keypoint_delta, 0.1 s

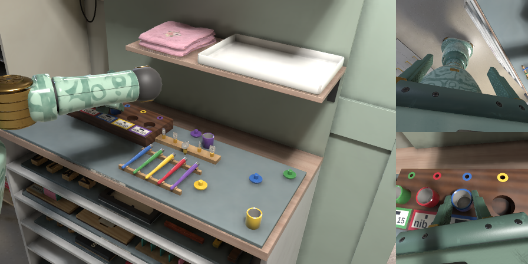R -270 676 1263, 20 66 72, 96 0 -27, 39. L -658 396 1010, 0 100 0, 99 0 13, 110. Base. Camera 1609, 2 52 85, 100 -5 0

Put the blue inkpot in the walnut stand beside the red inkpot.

R499501500479501506521501494 L500500500 B500500500
